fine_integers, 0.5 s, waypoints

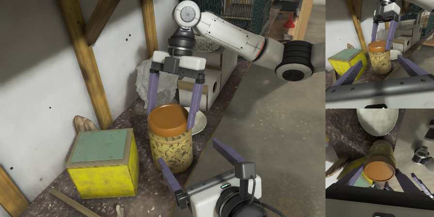R 587 -68 160, 2 42 -91, -100 5 0, 112. L 490 18 146, 74 -62 -25, -64 -77 0, 128. Camera 324 369 583, 43 -67 -61, -87 -48 -9
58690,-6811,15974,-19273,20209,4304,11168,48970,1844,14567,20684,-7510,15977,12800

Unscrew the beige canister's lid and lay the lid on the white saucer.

58793,-6880,15916,-19291,20198,4311,12768,48996,1759,14597,20675,-7509,15963,12800
